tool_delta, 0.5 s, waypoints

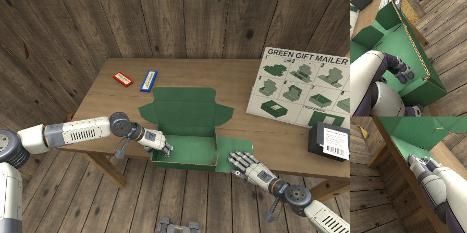R 209 779 255, -18 94 28, -57 -33 75, 31, tips 55 104 75, 27 144 96, 5 155 100, -17 145 97, -40 123 85. L -137 698 339, 2 100 1, -99 1 11, 44, tips 16 -19 124, 24 -78 126, 6 -79 125, -10 -40 70, -21 -39 60. Base. Camera 1533, -8 80 60, 100 10 0

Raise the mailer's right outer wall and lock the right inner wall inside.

R508480510508504499484t500500500i504486513m502481517r502488512l499500499 L493488426501501499507t500505500i500498500m500498500r500501498l500500500 B500500500
